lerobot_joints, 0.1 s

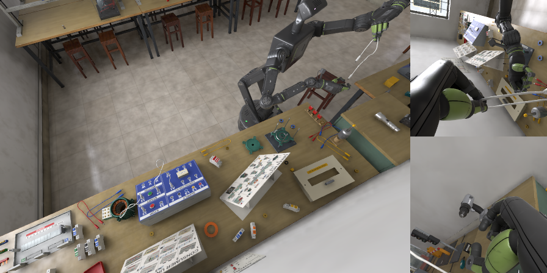R joints 36 50 -38 132 12 -38 140, 491 -83 1136, 37 93 1, 93 -37 0, 11, tips 18 29 106, 17 65 107, 6 43 74, -10 41 66, -21 39 60. L joints 111 15 -44 62 112 -99 -70, 467 18 1367, 47 -35 -81, 58 81 -1, 0, tips 13 -42 126, 17 -50 125, 6 -45 63, -10 -43 56, -22 -42 51. Torso joints 412. Base. Camera 534 -1341 2018, -39 33 -86, 70 72 -4
{"right_j1.pos": 36.1, "right_j2.pos": 50.2, "right_j3.pos": -38.1, "right_j4.pos": 132.3, "right_j5.pos": 12.3, "right_j6.pos": -38.3, "right_j7.pos": 140.2, "right_grip.pos": 11, "right_thumb_x.pos": 17.8, "right_thumb_y.pos": 28.8, "right_thumb_z.pos": 106.0, "right_index_x.pos": 17.4, "right_index_y.pos": 65.5, "right_index_z.pos": 107.5, "right_middle_x.pos": 6.3, "right_middle_y.pos": 43.4, "right_middle_z.pos": 74.1, "right_ring_x.pos": -9.9, "right_ring_y.pos": 40.7, "right_ring_z.pos": 65.9, "right_little_x.pos": -21.1, "right_little_y.pos": 38.8, "right_little_z.pos": 59.7, "left_j1.pos": 111.3, "left_j2.pos": 15.4, "left_j3.pos": -44.2, "left_j4.pos": 61.5, "left_j5.pos": 112.3, "left_j6.pos": -98.8, "left_j7.pos": -69.9, "left_grip.pos": 0, "left_thumb_x.pos": 13.2, "left_thumb_y.pos": -42.1, "left_thumb_z.pos": 125.5, "left_index_x.pos": 16.7, "left_index_y.pos": -50.3, "left_index_z.pos": 125.3, "left_middle_x.pos": 6.2, "left_middle_y.pos": -45.2, "left_middle_z.pos": 62.6, "left_ring_x.pos": -10.4, "left_ring_y.pos": -43.3, "left_ring_z.pos": 55.6, "left_little_x.pos": -21.9, "left_little_y.pos": -42.0, "left_little_z.pos": 50.7, "t1.pos": 412.4, "forward.pos": 0.0, "left.pos": 0.0, "turn_left.pos": 0.0}

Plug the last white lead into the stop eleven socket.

{"right_j1.pos": 36.1, "right_j2.pos": 50.2, "right_j3.pos": -38.1, "right_j4.pos": 132.3, "right_j5.pos": 12.2, "right_j6.pos": -38.3, "right_j7.pos": 140.2, "right_grip.pos": 11, "right_thumb_x.pos": 17.9, "right_thumb_y.pos": 28.0, "right_thumb_z.pos": 106.4, "right_index_x.pos": 17.7, "right_index_y.pos": 65.5, "right_index_z.pos": 107.4, "right_middle_x.pos": 6.3, "right_middle_y.pos": 43.5, "right_middle_z.pos": 74.3, "right_ring_x.pos": -9.9, "right_ring_y.pos": 40.7, "right_ring_z.pos": 65.9, "right_little_x.pos": -20.8, "right_little_y.pos": 38.7, "right_little_z.pos": 59.8, "left_j1.pos": 111.3, "left_j2.pos": 15.4, "left_j3.pos": -44.2, "left_j4.pos": 61.5, "left_j5.pos": 112.3, "left_j6.pos": -98.8, "left_j7.pos": -70.0, "left_grip.pos": 0, "left_thumb_x.pos": 17.5, "left_thumb_y.pos": -67.2, "left_thumb_z.pos": 115.8, "left_index_x.pos": 21.6, "left_index_y.pos": -27.8, "left_index_z.pos": 114.4, "left_middle_x.pos": 6.3, "left_middle_y.pos": -44.9, "left_middle_z.pos": 63.2, "left_ring_x.pos": -10.2, "left_ring_y.pos": -42.9, "left_ring_z.pos": 55.6, "left_little_x.pos": -21.4, "left_little_y.pos": -41.7, "left_little_z.pos": 50.9, "t1.pos": 412.4, "forward.pos": 0.2, "left.pos": -0.2, "turn_left.pos": 0.0}
